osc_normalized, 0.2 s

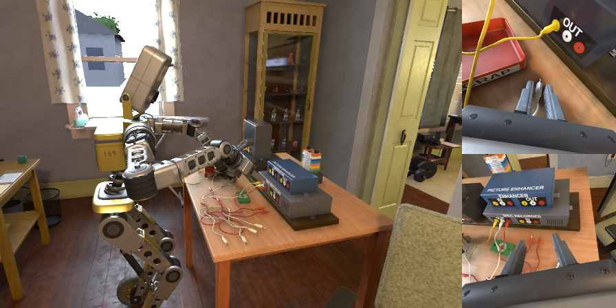R 453 -366 1000, 74 20 -64, 26 -96 0, 47. L 512 34 819, 55 44 -71, 63 -78 0, 20. Base. Camera 27 -1261 1409, 33 89 -31, 94 -34 2

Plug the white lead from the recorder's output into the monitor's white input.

[0.000, 0.000, 0.000, 0.000, 0.000, 0.000, 0.14, 0.004, 0.003, -0.009, 0.000, 0.000, 0.000, 0.63, 0.000, 0.000, 0.000]
